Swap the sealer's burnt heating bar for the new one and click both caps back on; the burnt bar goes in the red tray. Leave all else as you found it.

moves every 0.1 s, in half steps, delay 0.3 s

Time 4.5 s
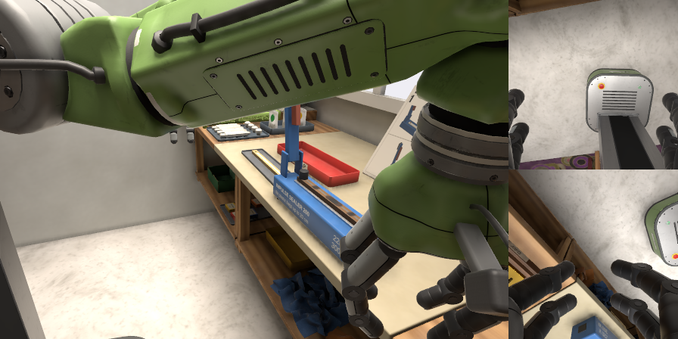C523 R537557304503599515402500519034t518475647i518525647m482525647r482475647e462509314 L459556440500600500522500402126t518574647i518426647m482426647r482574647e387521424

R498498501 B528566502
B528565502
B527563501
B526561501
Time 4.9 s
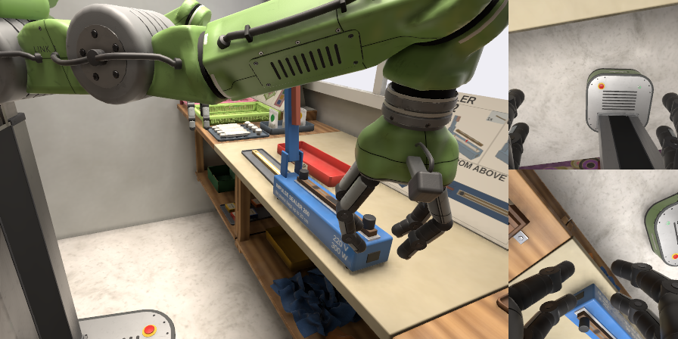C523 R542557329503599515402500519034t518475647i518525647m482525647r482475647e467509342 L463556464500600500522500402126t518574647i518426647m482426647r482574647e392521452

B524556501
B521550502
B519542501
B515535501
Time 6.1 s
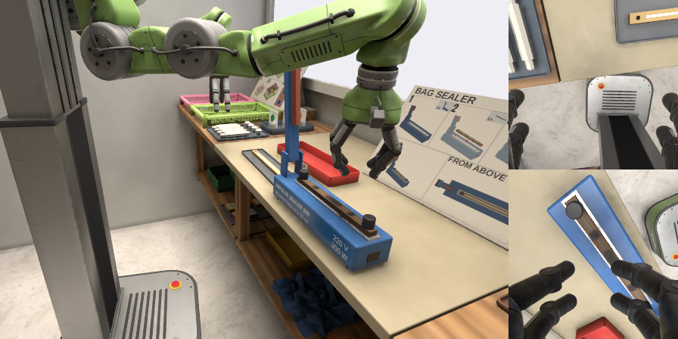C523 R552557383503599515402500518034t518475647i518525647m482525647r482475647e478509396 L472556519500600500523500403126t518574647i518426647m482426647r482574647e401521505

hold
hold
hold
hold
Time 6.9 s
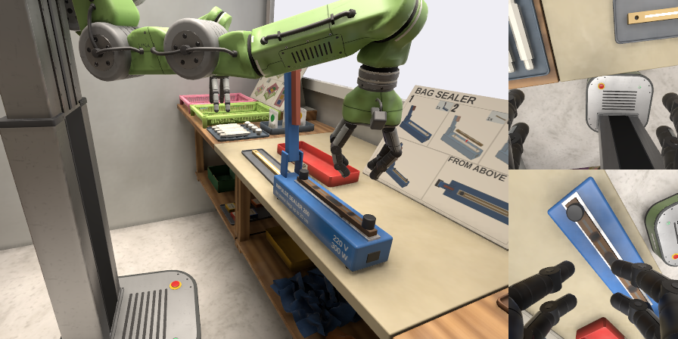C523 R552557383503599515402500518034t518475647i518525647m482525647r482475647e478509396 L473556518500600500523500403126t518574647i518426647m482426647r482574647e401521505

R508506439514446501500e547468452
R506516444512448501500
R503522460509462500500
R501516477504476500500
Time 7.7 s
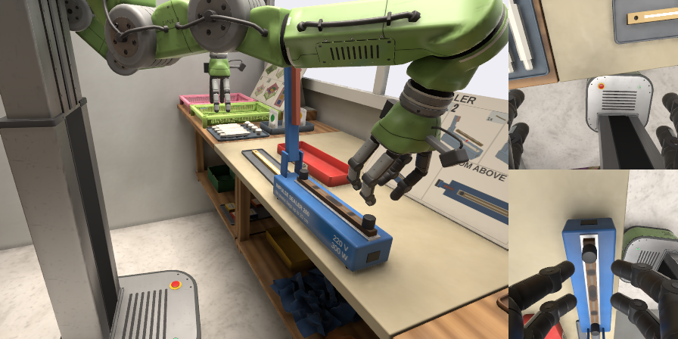C523 R555559365488595527408500461034t518475647i518525647m482525647r482475647e492497381 L473556518500600500523500403126t518574647i518426647m482426647r482574647e401521505

R499512510
R499526519
R496536522
R495538521
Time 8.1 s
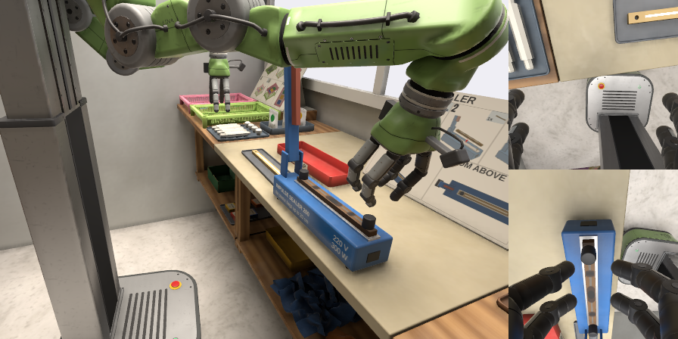C523 R554559365489596527408500461034t518475647i518525647m482525647r482475647e492497381 L472556518500600500523500403126t518574647i518426647m482426647r482574647e401521505

R493536517
R494530515
R496522509
R495518507
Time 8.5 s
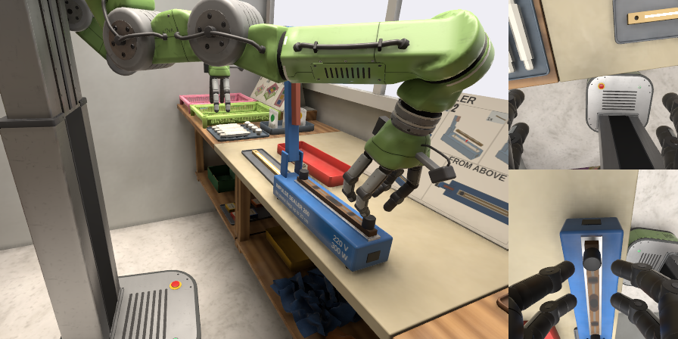C523 R554567369489596527408500461034t518475647i518525647m482525647r482475647e491502383 L473556518500600500523500403126t518574647i518426647m482426647r482574647e401521505

R496514505
R496512505
R496506505
hold
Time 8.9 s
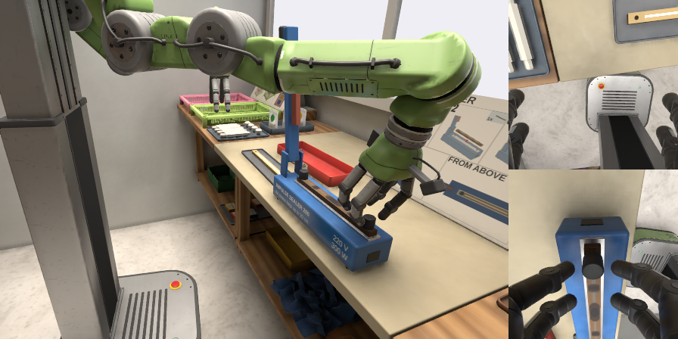C523 R554572370489596527408500461034t518475647i518525647m482525647r482475647e490505384 L473556518500600500523500403126t518574647i518426647m482426647r482574647e401521505

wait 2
Rt500505500i500495500m500495500r500505500
R498500501
Rt500505500i500495500m500495500r500505500e503508501
R497498504500498500500t500505500i500495500m500495500r500505500
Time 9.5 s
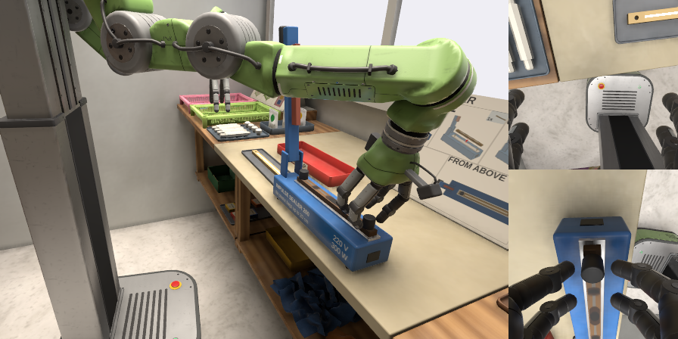C523 R553574371489596527408500461034t518475647i518525647m482525647r482475647e490507385 L473556518500600500523500403126t518574647i518426647m482426647r482574647e401521505

Rt500505500i500495500m500495500r500505500
Rt500505500i500495500m500495500r500505500e503506501 Le502498499
Rt500500499i500499500m500495500r500505500
Rt500500499m500495500r500505500
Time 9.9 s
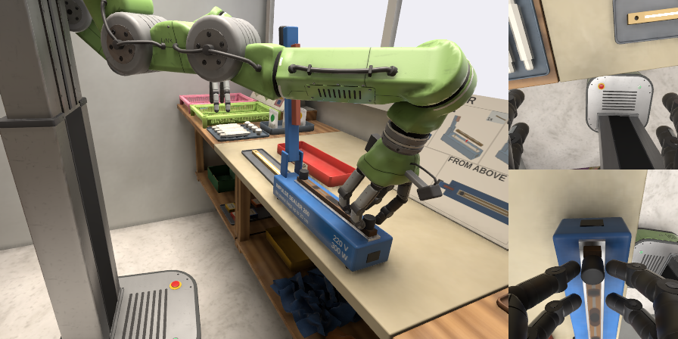C523 R553574371489596527408500461022t518481647i518519647m482519647r482481647e490508385 L473556518500600500523500403126t518574647i518426647m482426647r482574647e401521505

Rm500495500r500505500
Rm500495500r500505500
R498498501m500495500r500505500
Rm500494500r500506500
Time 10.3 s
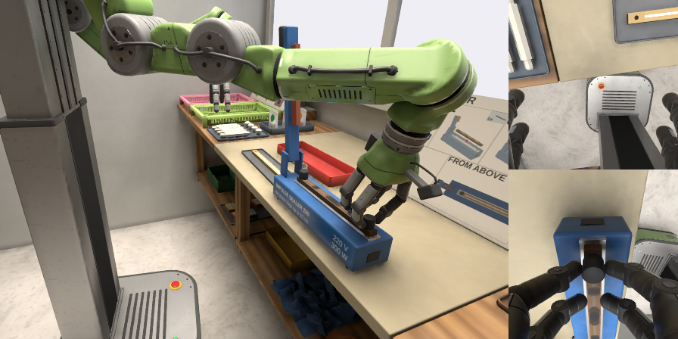C523 R553574371488596527408500460020t518482647i518518647m482513647r482486647e490509385 L473556518500600500523500403126t518574647i518426647m482426647r482574647e401521505

Ri500497499m500499499r500501499
Rt500513495i500480492m500483491r500517491
Rt500521491i500469485m500473483r500527483
Rt500516493i500476489m500479488r500521488
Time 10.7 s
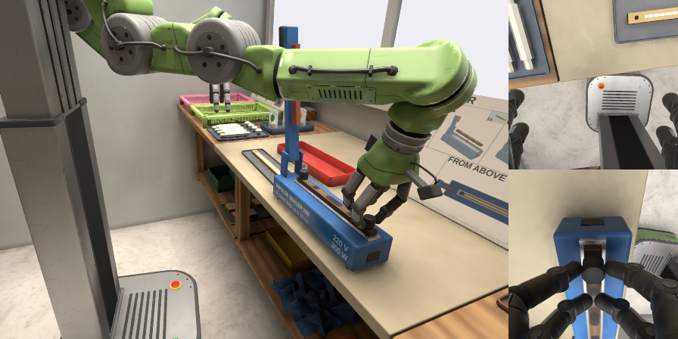C523 R553574371488596527408500460020t518482647i518518647m482508647r482491647e490509385 L473556518500600500523500403126t518574647i518426647m482426647r482574647e401521505

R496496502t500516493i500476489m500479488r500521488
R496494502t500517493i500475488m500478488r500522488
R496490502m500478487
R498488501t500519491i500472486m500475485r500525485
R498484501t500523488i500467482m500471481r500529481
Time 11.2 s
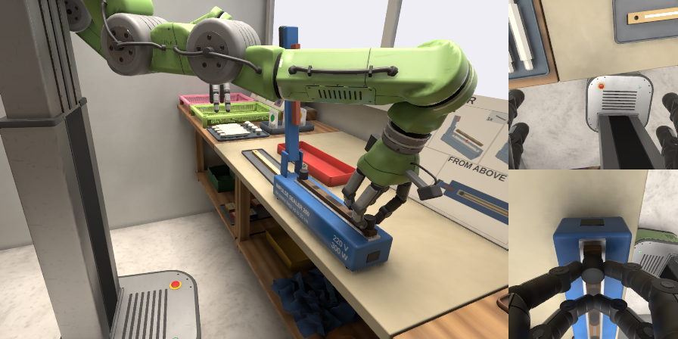C523 R553574371488596527408500460015t519484646i518516646m482505645r482495645e490509385 L473556518500600500523500403126t518574647i518426647m482426647r482574647e401521505

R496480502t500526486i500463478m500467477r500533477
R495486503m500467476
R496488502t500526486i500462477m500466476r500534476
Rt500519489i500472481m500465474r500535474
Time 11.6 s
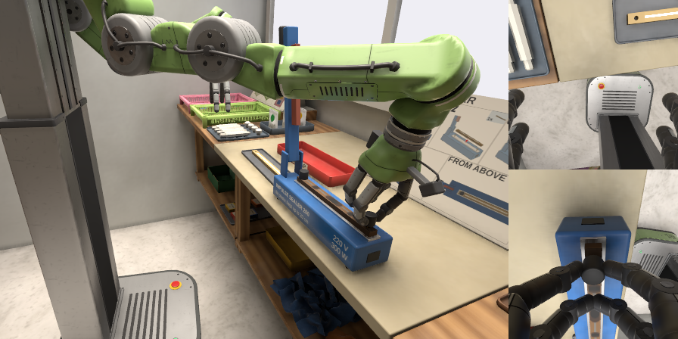C523 R554572371489596527408500460014t519485646i518516646m482505645r482495645e490508385 L473556518500600500523500403126t518574647i518426647m482426647r482574647e401521505

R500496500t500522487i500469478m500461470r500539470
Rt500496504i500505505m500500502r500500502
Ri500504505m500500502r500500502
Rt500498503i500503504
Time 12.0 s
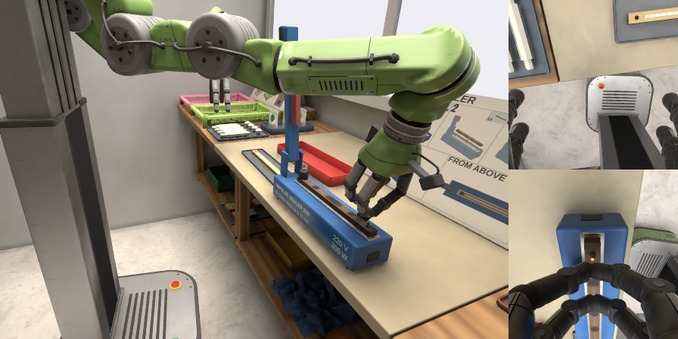C523 R553570371488596527408500460000t519494642i518504641m482504645r482496645e490507385 L473556518500600500523500403126t518574647i518426647m482426647r482574647e401521505

Rt500502501i500498501
Rt500504500
Rt500504500i500497500
R498498501500502500500t500503498i500495497m500492496r500508496
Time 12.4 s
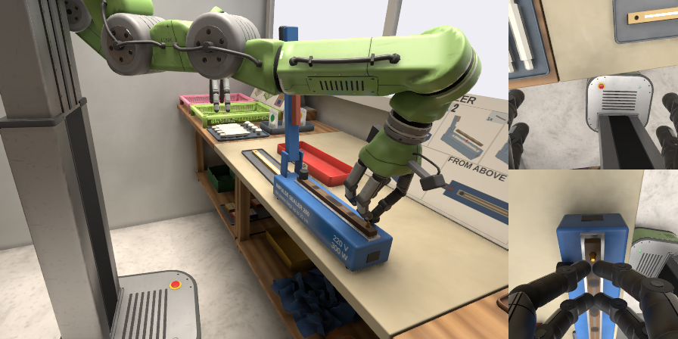C523 R553570371488596527408500460001t519491646i518508647m482507648r482493648e490507385 L473556518500600500523500403126t518574647i518426647m482426647r482574647e401521505

R501494506497516499500t500497500i500500499m500498498r500502498
R505488509495532498500t500487500i500512500m500511499r500489499
R508486511492548498500t500481501i500520501m500520500r500480500
R509488513489556497500t500484500i500519500m500519500r500481500
R509490513488560499500
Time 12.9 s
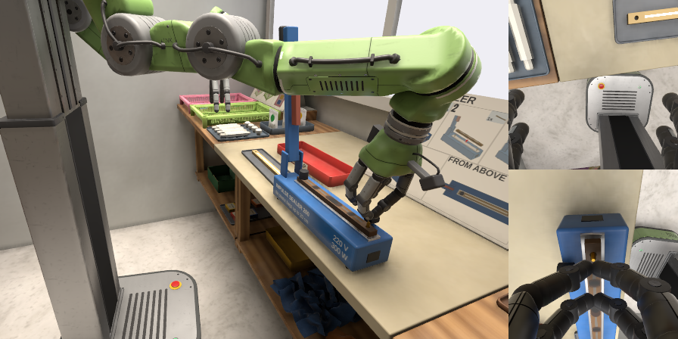C523 R554570371490596527407500464000t519492646i518506646m482506647r482494647e489507385 L473556518500600500523500403126t518574647i518426647m482426647r482574647e401521505

R509492513489560501500i500505500
R508492511489560501500
R508494511488560502500
R509496513488560504500
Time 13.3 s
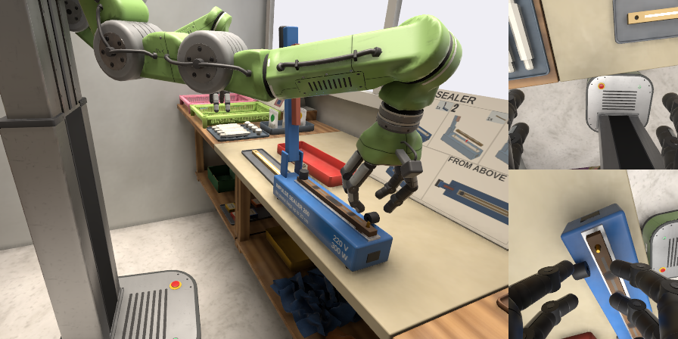C523 R556568373499597523400500496034t519474647i518524647m482524647r482476647e485514388 L473556518500600500523500403126t518574647i518426647m482426647r482574647e401521505

R511498512489560506500
R511498512490560507500
R511498512490560507500
R512502514492558507500
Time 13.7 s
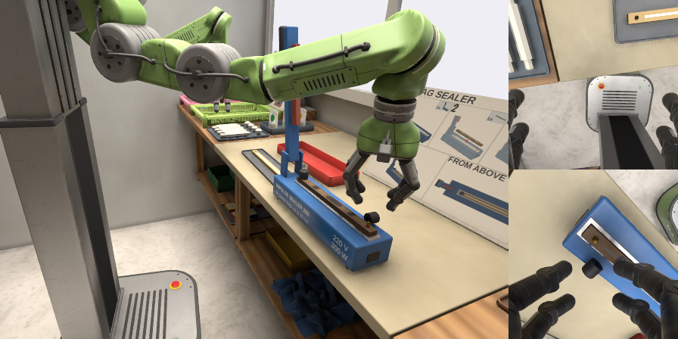C523 R559567375506599512410500544038t519473647i518527647m482527647r482473647e483518392 L473556518500600500523500403126t518574647i518426647m482426647r482574647e401521505

R513504511493556508500
R513506511495550507500
R509506509496538505500
R504504507496520502500
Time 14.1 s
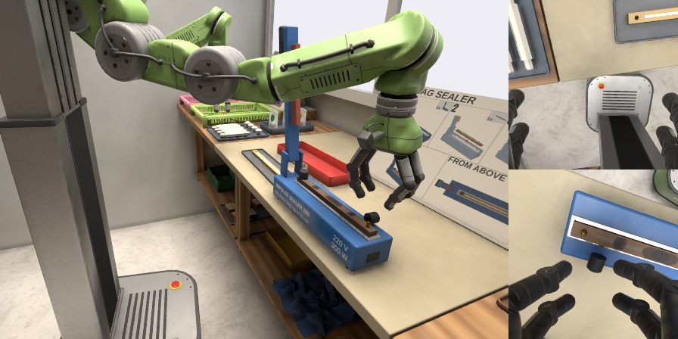C523 R562567377504600503437500577038t519473647i518527647m482527647r482473647e486519395 L473556518500600500523500403126t518574647i518426647m482426647r482574647e401521505

R499500503498508501500
hold
hold
R504504503495498512500
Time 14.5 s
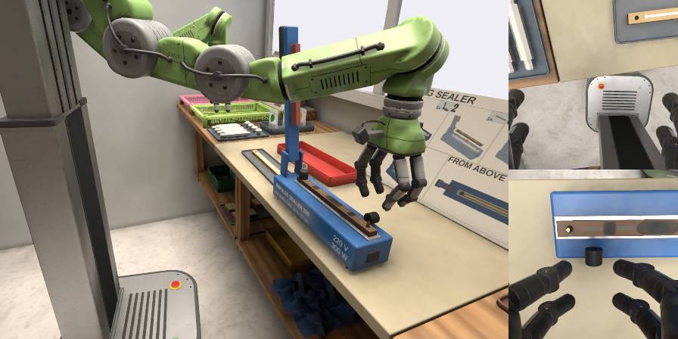C523 R564569379500600500460500592038t519473647i518527647m482527647r482473647e490518396 L473556518500600500523500403126t518574647i518426647m482426647r482574647e401521505

R510512506492498523500
R508522507492500523500
R502532504492500515500
R496530500495500507500
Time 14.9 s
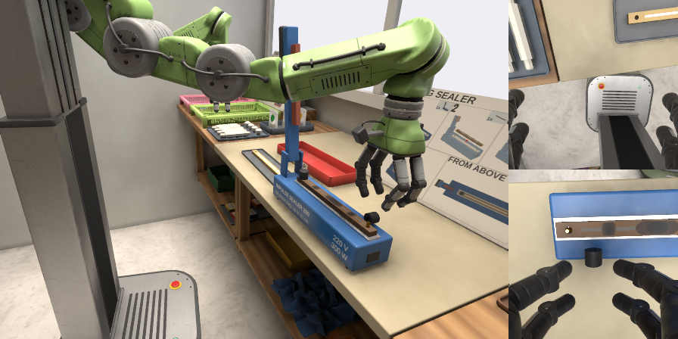C523 R564569379499600499461500592038t519473647i518527647m482527647r482473647e491517397 L472556518500600500523500403126t518574647i518426647m482426647r482574647e401521505

R493524499
R493518499
R494516501
hold
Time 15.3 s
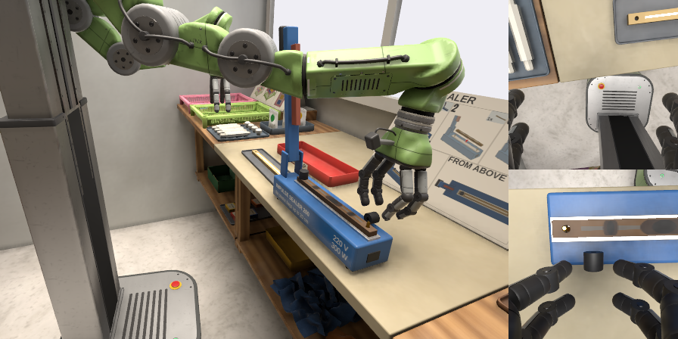C523 R565575379484599494460500592038t519473647i518527647m482527647r482473647e499512397 L473556518500600500523500403126t518574647i518426647m482426647r482574647e401521505

R498502501
hold
hold
hold
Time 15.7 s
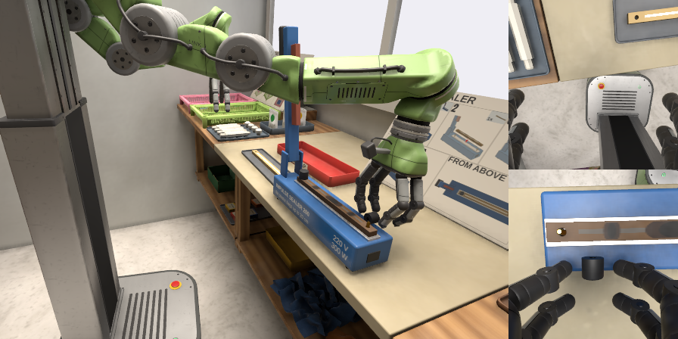C523 R565579379484599493461500592038t519473647i518527647m482527647r482473647e498513397 L472556518500600500523500403126t518574647i518426647m482426647r482574647e401521505

hold
R496498500
hold
hold
hold
